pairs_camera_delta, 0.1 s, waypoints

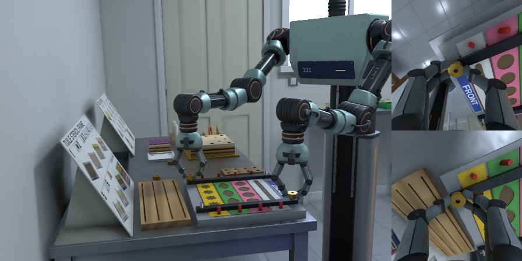R -19 146 1261, 3 98 20, 98 1 -21, 20, tips 0 -19 144, 12 18 145, -12 19 146. L 273 175 1067, 4 98 20, -94 -3 33, 20, tips 0 19 144, 12 -18 145, -12 -18 146. Base. Camera 450, -3 -98 -20

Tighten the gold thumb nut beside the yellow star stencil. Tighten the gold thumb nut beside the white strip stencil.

R: position x=+0 y=+0 z=+0 rotation rx=+1.5 ry=+41.5 rz=+8.1 grip=-15 thumb thumb_x=+0 thumb_y=+23 thumb_z=-12 index index_x=+0 index_y=-19 index_z=-7 middle middle_x=+0 middle_y=-20 middle_z=-8 | L: position x=+2 y=-1 z=+2 rotation rx=+1.4 ry=+41.5 rz=+8.2 grip=-15 thumb thumb_x=+0 thumb_y=-26 thumb_z=-12 index index_x=+0 index_y=+19 index_z=-7 middle middle_x=+0 middle_y=+20 middle_z=-8 | base forward=-1 left=+0 turn_left=+0.0
